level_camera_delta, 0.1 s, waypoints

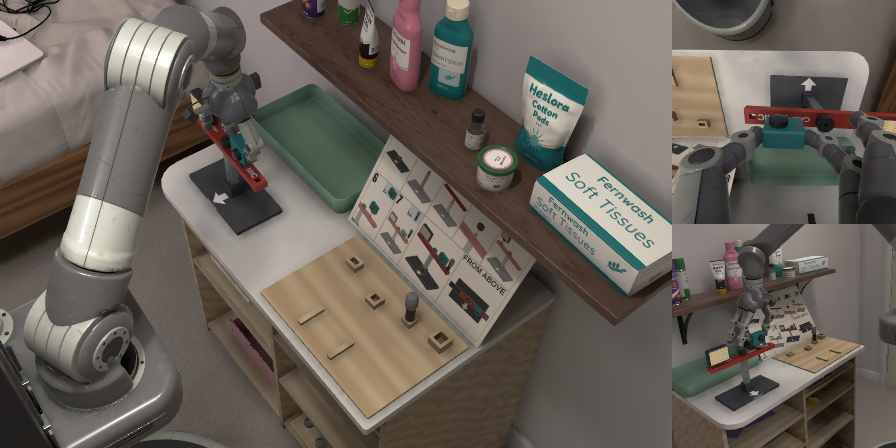R -197 1148 1206, 6 100 5, -57 -1 82, 49, tips 0 -37 175, 30 94 176, 0 35 178, -30 95 176. Camera 1371, 0 76 65, 100 0 0

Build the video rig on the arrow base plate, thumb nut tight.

R500512500500500500485t500532489i500500500m500453479r500501500
